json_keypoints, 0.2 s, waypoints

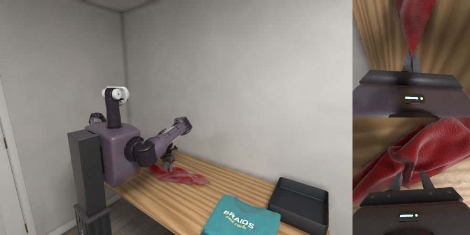R 483 35 65, 3 -1 -100, 0 -100 1, 49. L 425 245 91, 47 0 -88, -88 0 -47, 3. Base. Camera -413 -844 779, 73 64 -24, 66 -75 0
{"right": {"points": [478.9, 36.2, 185.2, 482.8, 69.9, 65.1, 482.7, 0.9, 65.5]}, "left": {"points": [368.3, 245.7, 196.9, 415.2, 245.4, 85.9, 435.2, 245.5, 96.6]}, "base": [0.0, 0.0, 0.000]}

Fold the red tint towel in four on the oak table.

{"right": {"points": [478.3, 26.4, 223.0, 482.2, 61.1, 102.9, 482.2, -9.4, 103.2]}, "left": {"points": [368.0, 245.6, 197.2, 415.9, 245.4, 86.7, 433.5, 245.4, 96.1]}, "base": [0.0, -0.1, 0.000]}
